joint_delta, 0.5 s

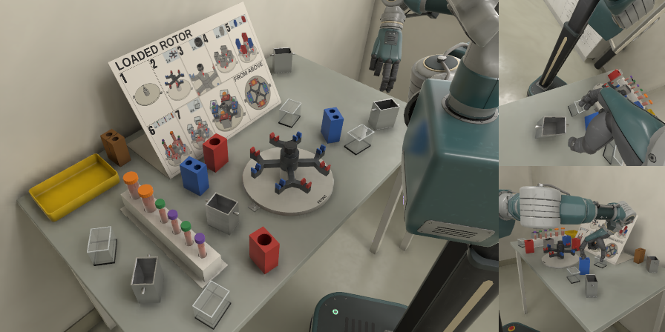R joints 81 133 -88 106 128 -100 -115, 110 -489 947, 1 0 -100, 0 100 0, 64, tips 14 7 124, 24 86 125, 6 86 125, -10 40 66, -21 39 60. Torso joints 641. Base. Camera 263 551 1583, 17 -69 -71, -97 -23 -1

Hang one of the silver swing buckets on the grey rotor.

R399449453507407510226499t500500500i500500500m500500500r500500500l500500500 B500500500
